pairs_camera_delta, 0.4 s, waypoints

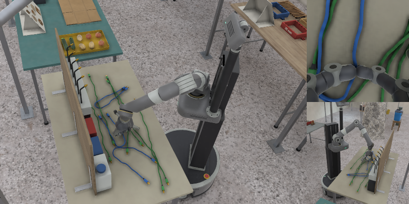R -203 200 2012, -16 54 83, 79 -44 43, 0, tips 0 -15 159, 30 93 177, 0 6 162, -30 106 172. Base. Camera 2454, 9 -68 -73

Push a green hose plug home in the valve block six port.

position x=+4 y=-37 z=-21 thumb thumb_x=+0 thumb_y=+11 thumb_z=-7 index index_x=+0 index_y=+2 index_z=+0 middle middle_x=+0 middle_y=-17 middle_z=-12 ring ring_x=+0 ring_y=+1 ring_z=-1
